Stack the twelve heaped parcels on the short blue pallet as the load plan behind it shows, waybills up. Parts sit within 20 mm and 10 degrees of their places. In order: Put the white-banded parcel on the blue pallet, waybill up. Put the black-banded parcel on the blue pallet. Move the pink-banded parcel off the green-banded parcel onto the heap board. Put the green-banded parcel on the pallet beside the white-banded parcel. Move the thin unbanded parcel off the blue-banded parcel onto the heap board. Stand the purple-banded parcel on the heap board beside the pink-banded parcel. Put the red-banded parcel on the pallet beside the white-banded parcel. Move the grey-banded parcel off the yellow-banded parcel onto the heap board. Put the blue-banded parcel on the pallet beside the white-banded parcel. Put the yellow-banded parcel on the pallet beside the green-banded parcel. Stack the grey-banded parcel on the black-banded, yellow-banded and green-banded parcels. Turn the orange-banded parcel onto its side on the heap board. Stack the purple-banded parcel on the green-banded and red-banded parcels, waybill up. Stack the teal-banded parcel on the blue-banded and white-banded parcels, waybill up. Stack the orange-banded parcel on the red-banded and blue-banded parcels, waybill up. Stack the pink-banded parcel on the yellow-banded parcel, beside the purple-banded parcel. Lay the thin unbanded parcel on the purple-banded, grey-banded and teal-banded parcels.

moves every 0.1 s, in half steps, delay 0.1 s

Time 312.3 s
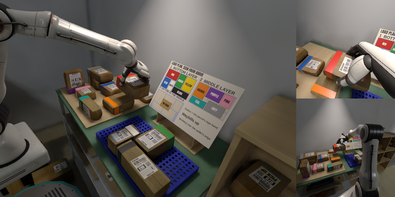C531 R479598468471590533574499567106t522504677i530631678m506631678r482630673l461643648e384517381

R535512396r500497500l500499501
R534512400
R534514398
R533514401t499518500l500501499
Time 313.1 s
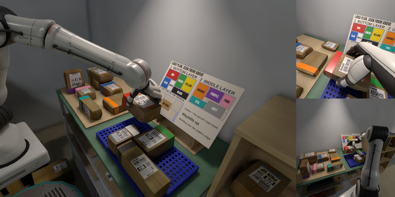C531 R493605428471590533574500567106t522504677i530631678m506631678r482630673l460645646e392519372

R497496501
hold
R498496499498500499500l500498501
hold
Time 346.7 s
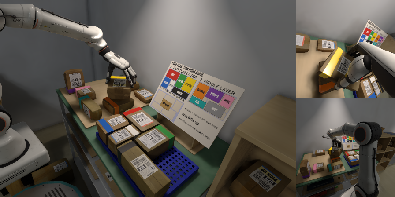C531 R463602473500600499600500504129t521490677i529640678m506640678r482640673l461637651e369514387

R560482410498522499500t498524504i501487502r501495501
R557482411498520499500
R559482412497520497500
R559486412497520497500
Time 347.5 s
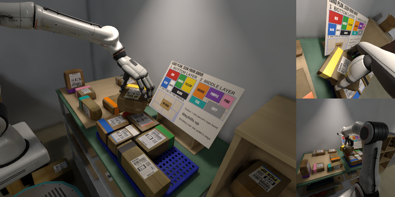C531 R489598435499600499596501473129t520489677i530640678m506640678r483640673l461637651e373513381

R559500412499520497500
R560502410497522497500
R559502412497522497500t500524504i500488502r500496501
R557502413498520499500
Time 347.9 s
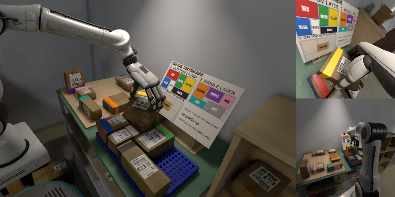C531 R502599416499600499591501459129t520489677i530640678m506640678r483640673l461637651e380515380

R557500413498520499500
R559500412499520497500
R560500410497520497500
R557500413498520499500
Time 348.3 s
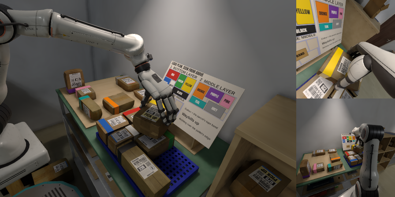C531 R515600396498600499584501445129t521490677i530640678m506640678r483640673l461637651e389518379

R559500414498520499500
R559502414497520497500
R557502413497520497500
R556502415499520497500
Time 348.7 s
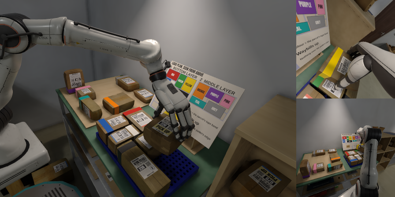C531 R529601377497600499574501433129t521490677i530640678m506640678r482640673l461637651e401524377

R548508427499516497500
R533514448499512497500
R515508473
R502498492
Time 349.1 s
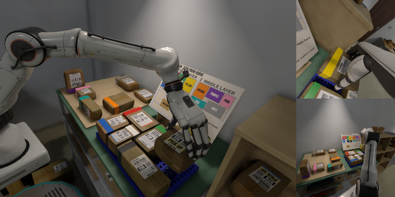C531 R539604362497600499565501424129t521490677i530640678m506640678r482640673l461637651e412532374

R497492501
R497494501498500499500
R497496501t500523504
hold
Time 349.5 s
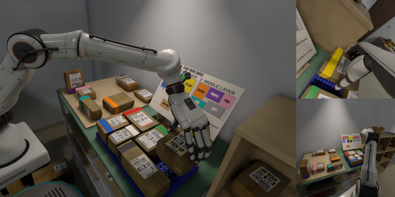C531 R540604361498600498565500424129t521490677i530640678m506640678r482640673l461637651e413532374

hold
hold
R496494501
R493494502
hold
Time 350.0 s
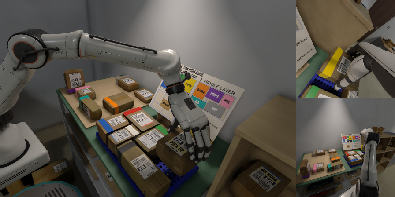C531 R540604361498600498565500424129t521490677i530640678m506640678r483640673l461637651e413532374

R495494503
hold
hold
R501512492
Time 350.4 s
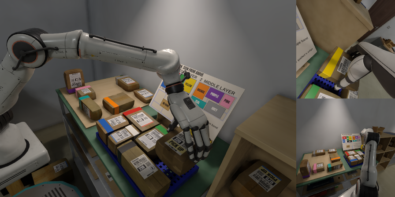C531 R539604361498600498565500424129t521490677i530640678m506640678r483640673l461637651e412532374

R500534485500498500500
R498562487
R495574494
R492576498
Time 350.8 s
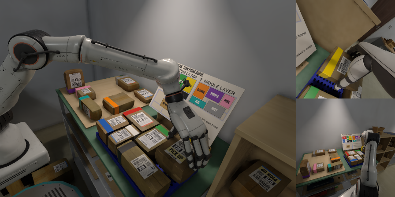C531 R540614359498600498566500424129t522490677i530640678m506640678r483640673l461637651e414533373

R490562497
R492540498
R494526498t499516503i500490502m500493501r500498500
R496512499t500505501i500497501m500498500r500499500
